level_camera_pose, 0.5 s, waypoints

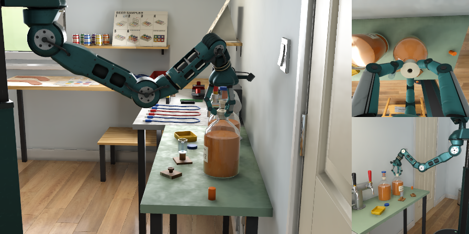R 164 350 1545, 1 100 1, -57 1 -82, 35, tips 0 -26 151, 22 13 151, -23 13 151. Base. Camera 573, 0 23 97, 100 -1 0
R541588636501600501443501418035t500500500i500500500m500500500 B500500500

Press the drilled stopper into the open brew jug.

R541587636500600500443500418043t500494501i505503501m496503501
